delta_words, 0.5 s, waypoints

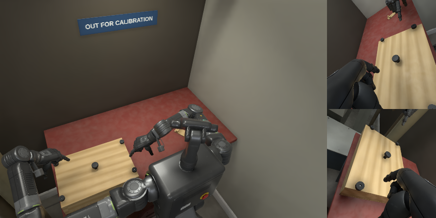R -37 988 652, 0 100 1, -99 0 -14, 72, tips 15 -12 123, 15 105 124, 7 44 74, -10 40 66, -22 39 60. L -418 923 516, 0 100 0, -59 0 -81, 71, tips 15 12 123, 15 -105 124, 7 -43 74, -10 -40 66, -22 -39 60. Base. Camera 2026, 6 69 72, 100 -9 0

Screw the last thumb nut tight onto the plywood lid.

R right 94 up 53 away 132 cw 4 close 1t500500500i500500500m500500500r500501499l500500500 L tipaway 0 open 1t500500500i500500500m500500500r500500500l500500500 B500500500
